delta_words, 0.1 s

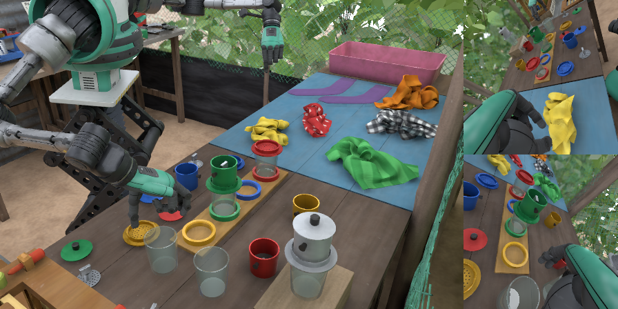R -155 507 624, 0 100 0, 89 0 45, 84, tips 15 -2 125, 24 97 125, 6 96 126, -10 40 66, -21 39 59. L 117 429 1337, 0 100 0, 6 0 100, 5, tips 15 -32 124, 15 -61 125, 6 -44 74, -10 -40 66, -21 -39 60. Base. Camera 649, -1 51 86, 100 1 0

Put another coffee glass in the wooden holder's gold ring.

R left 3 down 26 near 4 cw 1 close 1t500500500m500499500r500500500l500500500 L right 0 open 1t500500500i500499500m500500500r500500500l500500500 B500500500
